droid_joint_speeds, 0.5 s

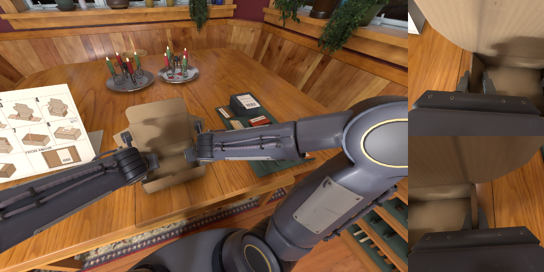R joints -14 10 17 127 -62 38 70, 418 -106 796, 55 3 -83, 7 -100 1, 9. L joints -56 9 -19 125 -56 42 75, 406 93 821, 58 4 -82, 6 -100 -1, 30. Torso joints 283. Base. Head -17 46. Camera 47 -23 1298, 66 -20 -72, -29 -96 0

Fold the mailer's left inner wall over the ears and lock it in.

[0.00, 0.00, 0.00, 0.00, 0.00, 0.00, 0.00, 0.96, 0.03, -0.01, -0.03, 0.06, -0.06, -0.06, 0.03, 0.90, 0.000, 0.000, 0.000, 0.000, 0.00, 0.00]
